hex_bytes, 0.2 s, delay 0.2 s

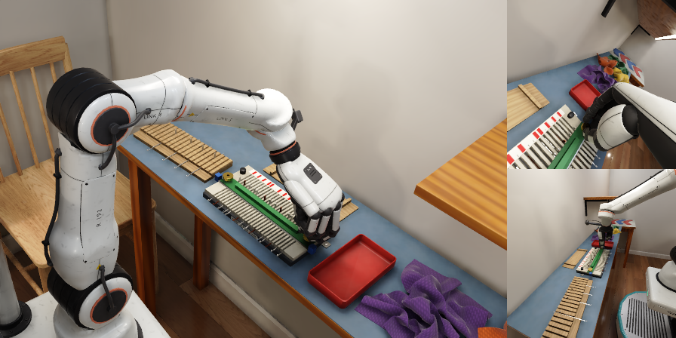R 199 874 893, -1 100 0, 84 1 -54, 7, tips 20 51 176, 34 81 178, 9 77 176, -14 57 94, -30 55 85. Base. Camera 936, 5 62 78, 100 -8 0

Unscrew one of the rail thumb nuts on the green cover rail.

7FC7FD7A680980C5EFE3880080080080080080080081880A800800800800800800800800800
